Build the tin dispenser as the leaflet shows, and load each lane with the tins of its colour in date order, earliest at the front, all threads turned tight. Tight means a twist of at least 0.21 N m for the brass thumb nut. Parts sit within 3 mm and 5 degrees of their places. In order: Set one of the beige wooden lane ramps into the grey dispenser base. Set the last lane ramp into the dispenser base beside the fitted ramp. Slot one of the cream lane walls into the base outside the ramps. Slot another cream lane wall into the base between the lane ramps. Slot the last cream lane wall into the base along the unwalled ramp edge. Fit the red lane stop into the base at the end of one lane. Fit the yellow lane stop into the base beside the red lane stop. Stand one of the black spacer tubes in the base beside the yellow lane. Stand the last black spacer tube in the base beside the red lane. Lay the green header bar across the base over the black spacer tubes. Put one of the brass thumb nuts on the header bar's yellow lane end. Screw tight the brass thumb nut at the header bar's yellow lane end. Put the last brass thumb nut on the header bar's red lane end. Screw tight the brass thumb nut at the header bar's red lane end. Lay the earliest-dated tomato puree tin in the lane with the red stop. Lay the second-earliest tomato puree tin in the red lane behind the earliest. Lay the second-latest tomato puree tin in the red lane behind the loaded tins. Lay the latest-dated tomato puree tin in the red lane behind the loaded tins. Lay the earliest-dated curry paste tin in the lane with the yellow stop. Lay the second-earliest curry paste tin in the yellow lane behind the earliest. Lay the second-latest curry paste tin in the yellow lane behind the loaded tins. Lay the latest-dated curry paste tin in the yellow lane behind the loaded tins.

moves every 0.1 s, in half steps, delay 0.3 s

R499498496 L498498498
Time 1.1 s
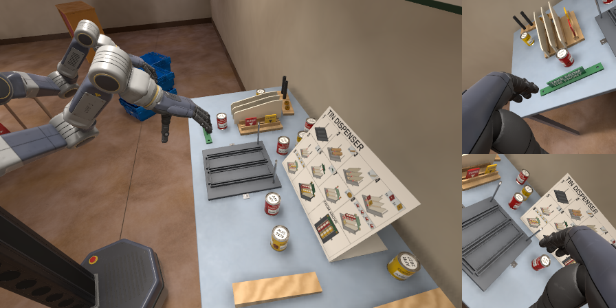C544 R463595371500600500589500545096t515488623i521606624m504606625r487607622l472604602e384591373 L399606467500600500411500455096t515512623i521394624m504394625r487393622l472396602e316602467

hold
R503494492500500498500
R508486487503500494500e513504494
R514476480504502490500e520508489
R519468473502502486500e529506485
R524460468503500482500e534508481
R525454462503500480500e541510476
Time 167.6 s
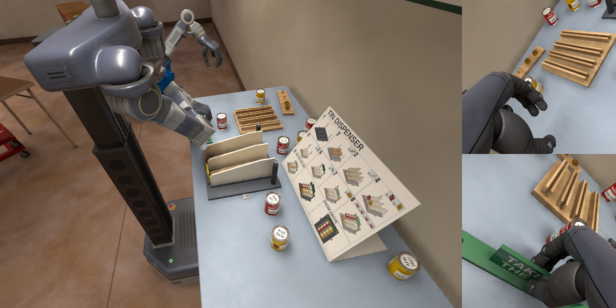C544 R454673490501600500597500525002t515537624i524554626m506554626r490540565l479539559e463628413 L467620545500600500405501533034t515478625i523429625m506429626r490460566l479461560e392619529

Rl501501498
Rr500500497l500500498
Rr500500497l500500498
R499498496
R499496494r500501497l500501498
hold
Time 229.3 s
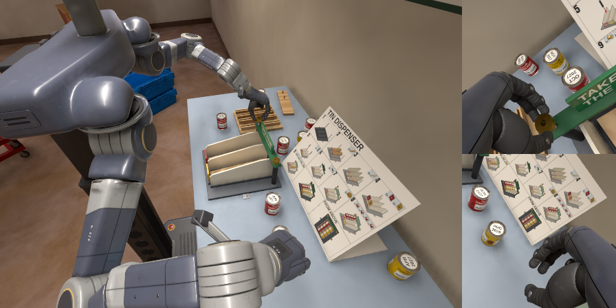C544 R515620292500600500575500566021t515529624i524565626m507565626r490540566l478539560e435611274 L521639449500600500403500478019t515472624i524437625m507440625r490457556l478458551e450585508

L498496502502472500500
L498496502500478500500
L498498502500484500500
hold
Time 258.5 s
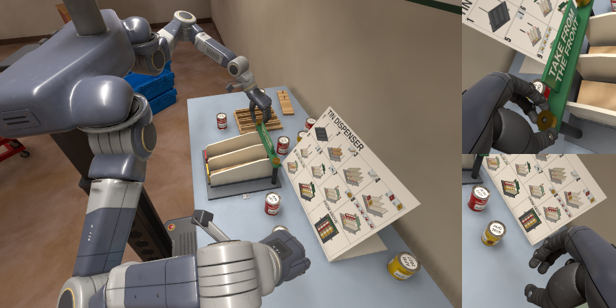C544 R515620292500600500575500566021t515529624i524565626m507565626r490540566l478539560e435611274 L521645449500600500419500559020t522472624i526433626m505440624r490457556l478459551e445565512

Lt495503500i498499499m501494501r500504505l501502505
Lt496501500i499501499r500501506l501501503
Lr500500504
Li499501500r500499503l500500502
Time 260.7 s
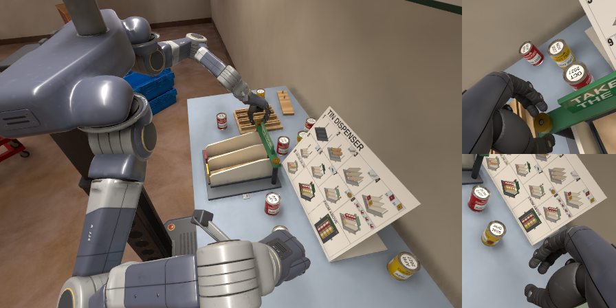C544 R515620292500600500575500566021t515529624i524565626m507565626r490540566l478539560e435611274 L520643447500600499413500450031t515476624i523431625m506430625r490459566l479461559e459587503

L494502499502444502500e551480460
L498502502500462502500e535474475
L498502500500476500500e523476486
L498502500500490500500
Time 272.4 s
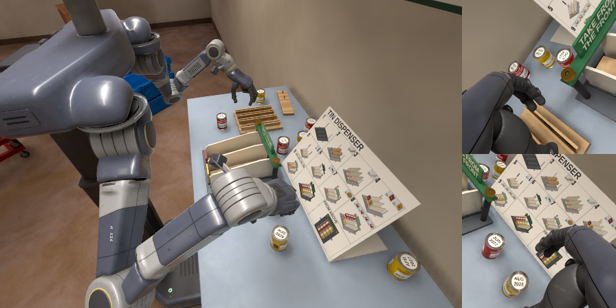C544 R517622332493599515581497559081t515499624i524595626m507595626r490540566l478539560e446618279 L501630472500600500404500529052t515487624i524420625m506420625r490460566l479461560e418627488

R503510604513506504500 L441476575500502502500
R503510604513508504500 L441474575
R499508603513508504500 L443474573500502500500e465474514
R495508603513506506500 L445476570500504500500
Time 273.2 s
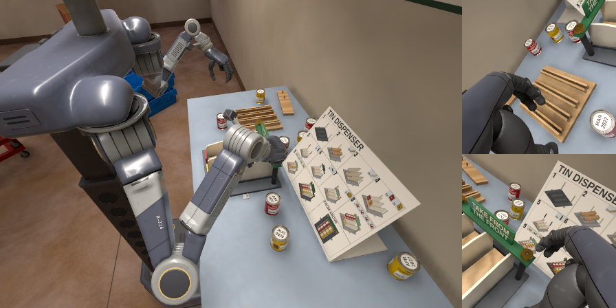C544 R517626380486593535587495549081t515499624i524595626m507595626r490540566l478539560e469625294 L477619505501600500405501533052t515487624i524420625m506420625r490460566l479461560e402619492

R473508597513508506500
R471508597513508504500e526516561
R465506598513508504500e524512561
R460506595515508507500e517512566
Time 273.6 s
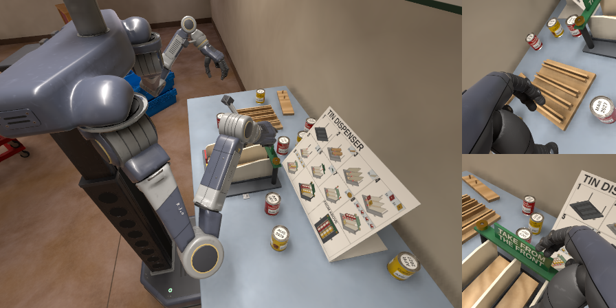C544 R513628403484588545590494544081t515499624i524595626m507595626r490540566l478539560e477629307 L474619508500600500405500533052t515487624i524420625m506420625r490460566l479461560e400619492

R458506594515506507500e513512567
R456506592513506504500e513510569
R454506592513508504500e511506569 L498498498
R452506591515508507500e510502571
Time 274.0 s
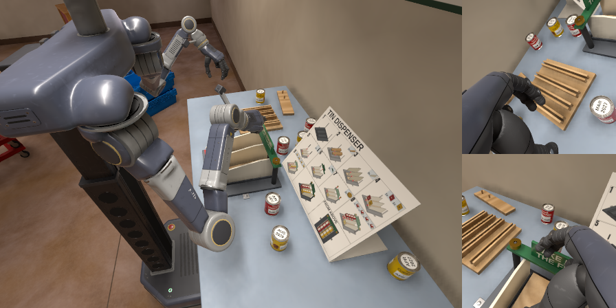C544 R504630426482582554592495538081t515499624i524595626m507595626r490540566l478539560e482632321 L474619508500600500405500533052t515487624i524420625m506420625r490460566l479461560e400619492

R452506593515506507500e508498572
R454506594513506506500e508494574
R454508592513508506500e503490576
R452514589515508505500e496492572
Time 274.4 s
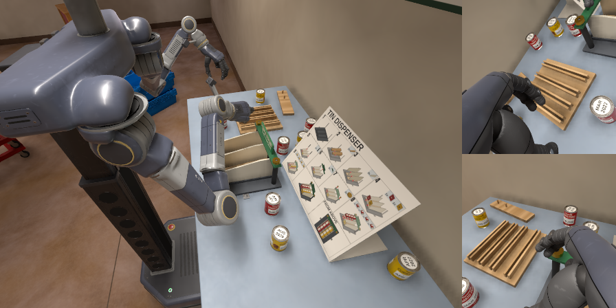C544 R494631447482575563594496532081t515499624i524595626m507595626r490540566l478539560e484632337 L474619508500600500405500533052t515487624i524420625m506420625r490460566l479461560e400619492

R455526586517508505500e485496562
R461548576517510507500e475504549
R468570559517510509500e466512531
R480586535517508507500e462520506
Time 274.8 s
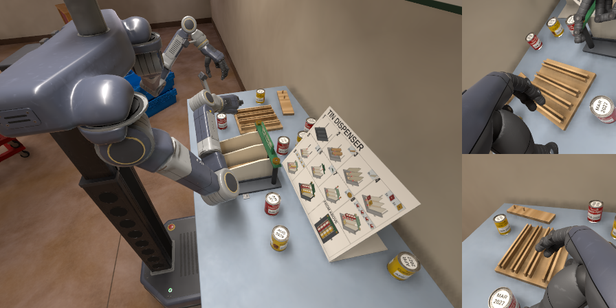C544 R484635468483567572596497526081t515499624i524595626m507595626r490540566l478539560e483631353 L474619508500600500405500533052t515487624i524420625m506420625r490460566l479461560e400619492

R489586514513506506500
R496570501510504504500
R501546496
R499522496
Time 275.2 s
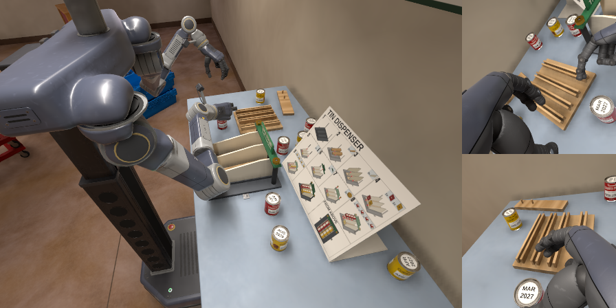C544 R479652479483558580598500521081t515499624i524595626m507595626r490540566l478539560e476634356 L474619508500600500405500533052t515487624i524420625m506420625r490460566l479461560e400618492

hold
hold
hold
hold
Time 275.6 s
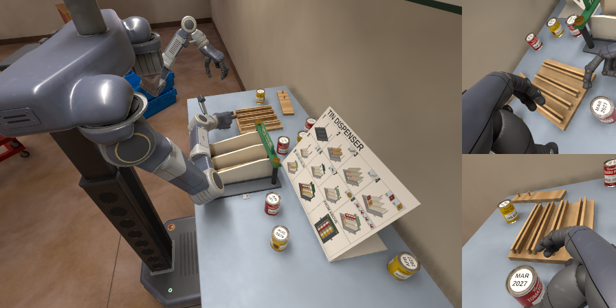C544 R479658478484556581598500520081t515499624i524595626m507595626r490540566l478539560e473636355 L474619508500600500405500533052t515487624i524420625m506420625r490460566l479461560e400618492

hold
R503496496 L499498494
hold
R499498496
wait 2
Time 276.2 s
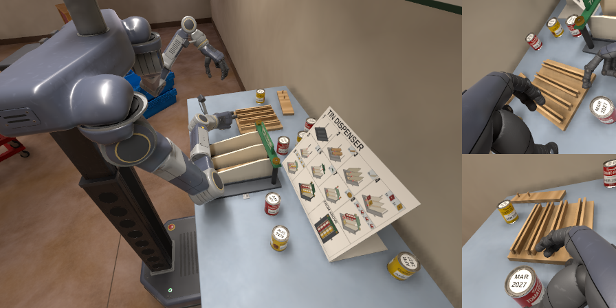C544 R479658478484556581598500519081t515499624i524595626m507595626r490540566l478539560e473636354 L474619508500600500405500533052t515487624i524420625m506420625r490460566l479461560e401619492

R497520506500502502500t500506500i500496499m500496499
R494540513
R492548521i500496500m500496500
R492550523t500505500i500493500m500495500
R494542523502500500500t500505500m500495500
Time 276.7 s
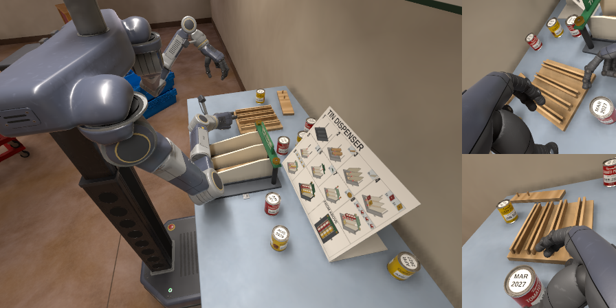C544 R479661479484556581598501519076t515502624i524592625m507593625r490540566l478539560e472636356 L474619508500600500405500533052t515487624i524420625m506420625r490460566l479461560e401619492

R495530519t500505500i500494500m500495500e503488531
R496514511t500505500i500494500m500495500
R498504502t500505500i500494500m500495500
Rt500505500i500495500m500495500
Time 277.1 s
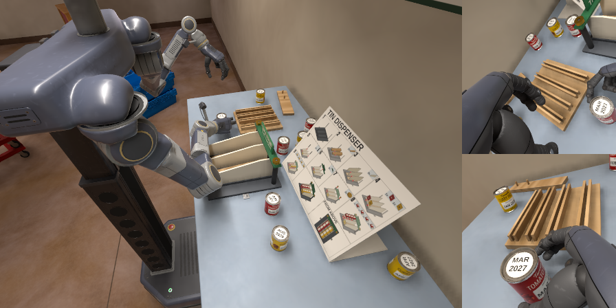C544 R478671485484556582598501519063t515508624i524585625m507587625r490540566l478539560e472634362 L474619508500600500405500532052t515487624i524420625m506420625r490460566l479461560e401619492

Rt500504500i500495500m500495500 L498498498
Rt500504500i500501500m500495500
Rt500499500i500501500m500495500
Ri499500500m499500500
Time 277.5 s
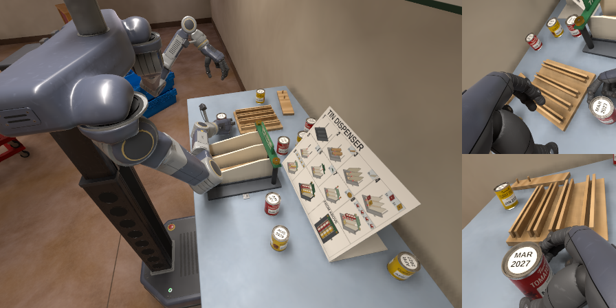C544 R477673486484556582598501519052t515513624i524579625m507582625r490540566l478539560e472633363 L474619508500600500405500533052t515487624i524420625m506420625r490460566l479461560e401619492

Rt501508499i499495500m500497499r500500499l501500499
Rt501518497i499491499m500494498r500500497l501500497
Rt502523496i499489498m500490497
Rr500500497
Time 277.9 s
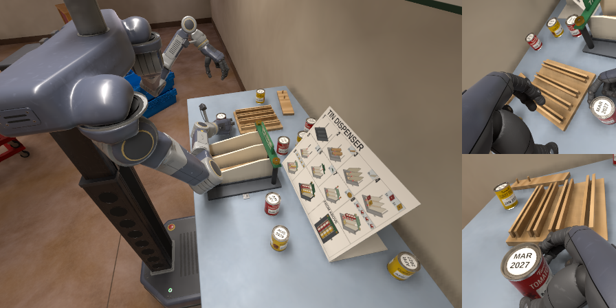C544 R477672486484556582598501519051t515513624i523579625m506579625r490540566l479539560e472633363 L474619508500600500405500533052t515487624i524420625m506420625r490460566l479461560e401619492

Rt502522497i499488499m500488498r500500497l501500497
R498484498m500489498
R498460498t501522496r500500497
R499452492497494493500r500501497l500500498
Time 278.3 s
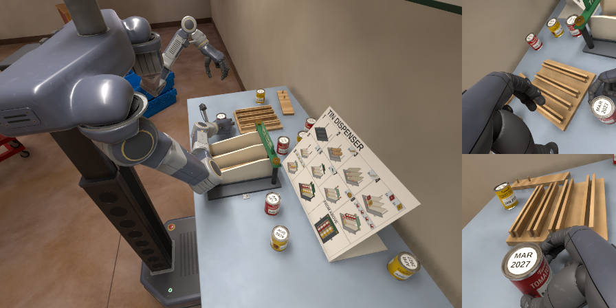C544 R477673486484556582598501519048t515515624i523577625m506578625r490540562l479539556e472634363 L474619508500600500405500533052t515487624i524420625m506420625r490460566l479461560e401619492

R501460480488486486500
R500472474483478481500
R501478472481474479500t503522496r500501498l500501498
R499482471481474479500
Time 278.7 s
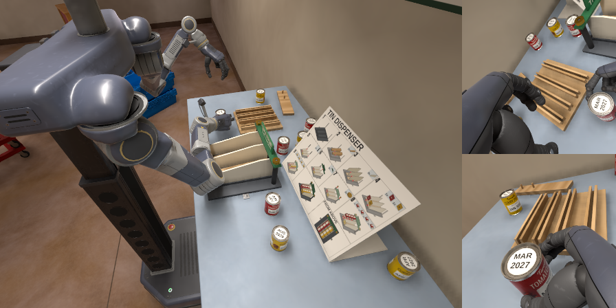C544 R477665484483560578597497524047t514515624i523577626m506578625r490541559l479539553e474633360 L474619508500600500405500533052t515487624i524420625m506420625r490460566l479461560e401619492

R498482473481476479500e537484486
R498484473481476479500r499501499l500501499e540478489
R500484474481474479500e540474491
R500482474481474479500e540472493
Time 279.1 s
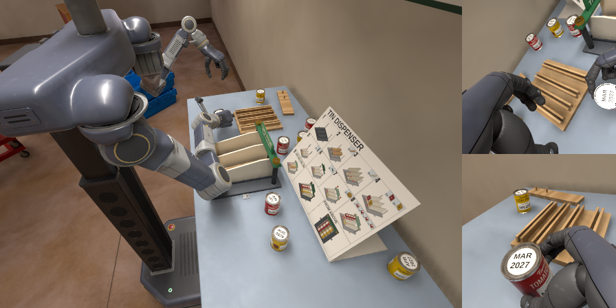C544 R477661478480573565589486543047t515515624i523577626m507578625r490541557l479540552e481631356 L474619508500600500405500533052t515487624i524420625m506420625r490460566l479461560e401619492

R498484473481476479500e541470495
R498484473483476479500e541466497
R498484473483474479500
R496484473483472479500
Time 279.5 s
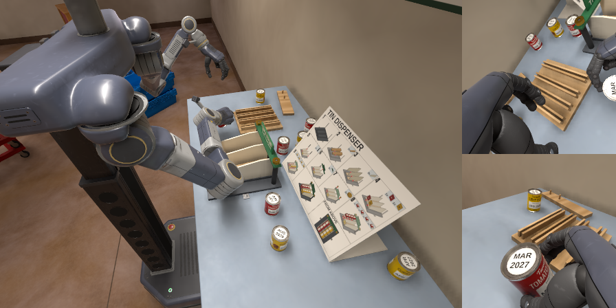C544 R478658472482585550576480561047t515515624i523577626m507577625r490542556l478541551e490626354 L474619508500600500405500532052t515487624i524420625m506420625r490460566l479461560e401619492

R496484473486472477500
R499482471488472478500
R499482471487472480500
R497484471489472480500e536452492
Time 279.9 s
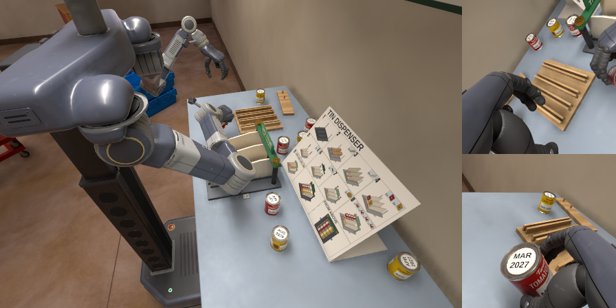C544 R478656466489593536558476578047t515515624i523577626m507577625r490542556l478541551e498618352 L474619508500600500405500533052t515487624i524420625m506420625r490460566l479461560e401619492

R497484469492470478500e534450490
R497484469492470478500e532450489
R497484469493470481500e530448489
R497484471495468481500e527448486
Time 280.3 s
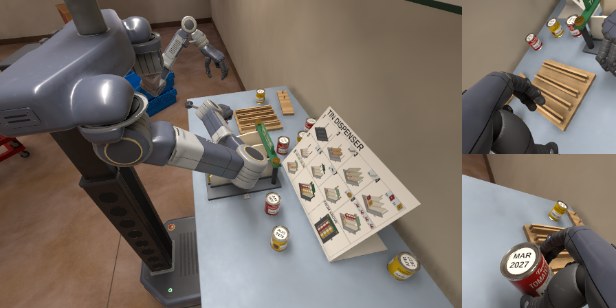C544 R478652459498596527534476591047t515515624i523577626m507577625r490542556l478541551e506608350 L474619508500600500405500533052t515487624i524420625m506420625r490460566l479461560e401619492

R499486469495468481500
R497486469495468483500
R497484469497468483500
R497484469499466484500
